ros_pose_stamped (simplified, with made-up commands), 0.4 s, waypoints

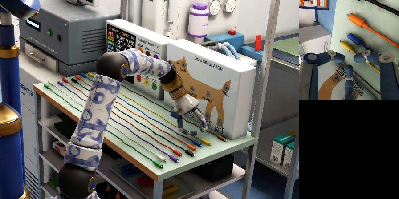R 590 52 35, 30 -50 -81, 16 86 -48, 22, tips 0 -19 132, 16 10 133, -16 9 133. Base. Camera -536 -1068 842, 57 72 -40, 80 -60 5
pose: {position: {x: 0.5898, y: 0.0518, z: 0.0349}, orientation: {x: 0.040, y: 0.951, z: -0.257, w: 0.170}}
gripper: {position: 0.0216}
thumb: {thumb_x: 0.0000, thumb_y: -0.0188, thumb_z: 0.1323}
index: {index_x: 0.0163, index_y: 0.0099, index_z: 0.1329}
middle: {middle_x: -0.0160, middle_y: 0.0093, middle_z: 0.1326}
base: {forward: 0.0000, left: 0.0000, turn_left: 0.000}

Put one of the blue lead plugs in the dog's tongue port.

pose: {position: {x: 0.5566, y: 0.0540, z: 0.0393}, orientation: {x: -0.021, y: 0.965, z: -0.262, w: 0.003}}
gripper: {position: 0.0226}
thumb: {thumb_x: 0.0000, thumb_y: -0.0191, thumb_z: 0.1320}
index: {index_x: 0.0170, index_y: 0.0105, index_z: 0.1329}
middle: {middle_x: -0.0170, middle_y: 0.0092, middle_z: 0.1325}
base: {forward: 0.0000, left: -0.0001, turn_left: 0.000}
